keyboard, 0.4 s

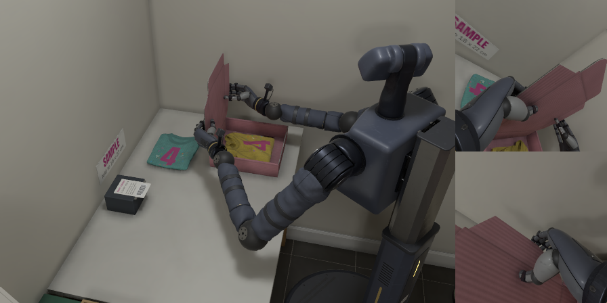R -1 1075 1708, -100 0 7, 7 0 100, 61, tips 16 9 124, 21 86 125, 4 84 126, -13 85 121, -28 87 109. L -68 1054 1469, 23 0 97, 97 0 -23, 0, tips 15 -39 125, 21 -53 125, 4 -54 125, -13 -53 122, -28 -52 109. Base. Camera 1264, 0 63 77, 100 0 0

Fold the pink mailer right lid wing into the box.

R> d4 s4 e7 x2 index 0 -1 0
